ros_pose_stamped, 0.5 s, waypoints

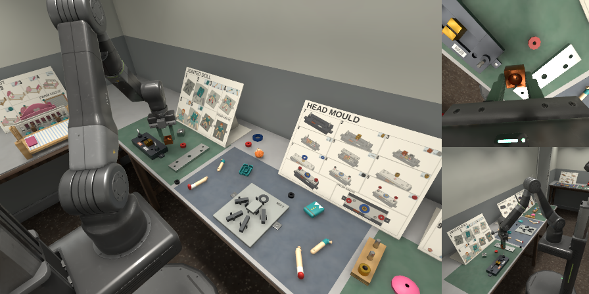R 420 307 101, 0 0 -100, 80 -59 0, 36. Base. Camera 35 -532 687, 50 62 -60, 72 -69 -11
pose: {position: {x: 0.4201, y: 0.3070, z: 0.1010}, orientation: {x: 0.893, y: 0.451, z: 0.001, w: 0.002}}
gripper: {position: 0.0359}
base: {forward: 0.0000, left: 0.0000, turn_left: 0.000}

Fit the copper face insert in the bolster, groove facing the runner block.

pose: {position: {x: 0.3956, y: 0.4476, z: 0.0912}, orientation: {x: 0.765, y: 0.644, z: 0.002, w: 0.001}}
gripper: {position: 0.0257}
